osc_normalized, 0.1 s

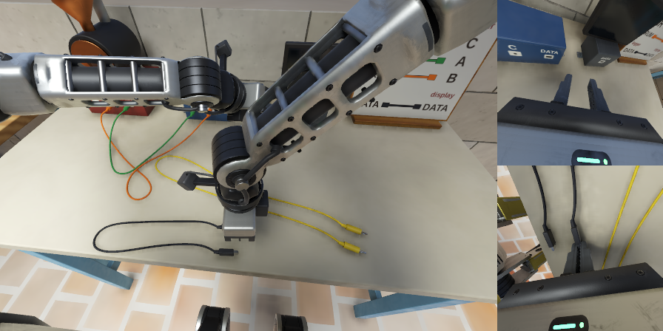R 285 37 20, 1 0 -100, 100 9 1, 3. L 542 20 126, 66 -43 -62, -32 -90 28, 31. Base. Head 5 50. Camera 117 8 414, 64 6 -77, 10 -100 0

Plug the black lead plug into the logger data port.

[0.037, -0.028, 0.069, 0.019, -0.042, 0.075, 1.00, 0.000, 0.000, 0.000, 0.000, 0.000, 0.000, 0.43, 0.000, 0.000, 0.000, 0.000, 0.000]
